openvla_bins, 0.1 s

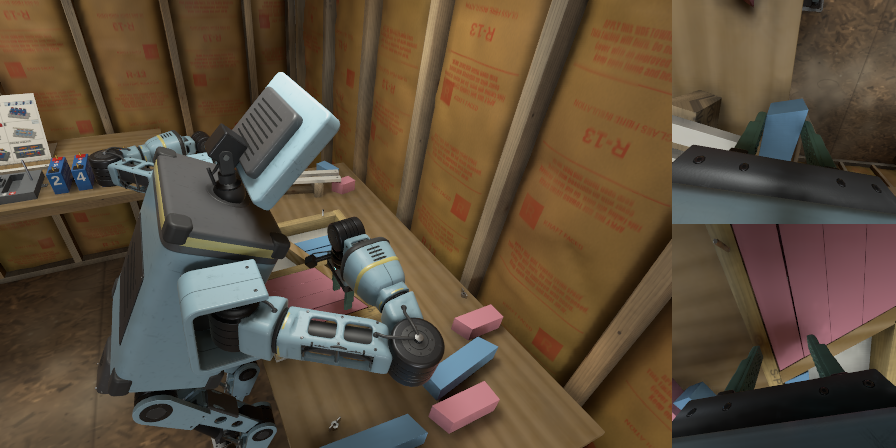R 16 190 1000, -4 80 59, -40 -56 73, 63. L -484 -123 1466, -4 80 59, -95 15 -27, 49. Base. Camera 843, 4 -81 -59

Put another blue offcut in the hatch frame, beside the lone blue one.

128 128 128 128 128 128 145 128 118 121 128 128 128 108 128 128 128
